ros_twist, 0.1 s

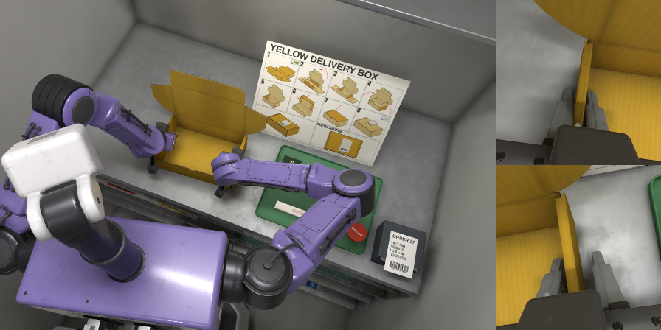R 482 -147 29, 56 -10 -83, -17 -99 0, 34. L 532 91 37, 57 -5 -82, -18 -98 -7, 16. Base. Camera -74 -209 1186, 42 3 -91, 13 -99 3

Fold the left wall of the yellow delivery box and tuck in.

right_twist: {linear: {x: 0.000, y: 0.000, z: 0.000}, angular: {x: 0.00, y: 0.00, z: 0.00}}
right_gripper: {position: 0.034}
left_twist: {linear: {x: 0.001, y: 0.001, z: -0.031}, angular: {x: 0.00, y: 0.00, z: 0.00}}
left_gripper: {position: 0.012}
cmd_vel: {linear: {x: 0.000, y: 0.000}, angular: {z: 0.00}}
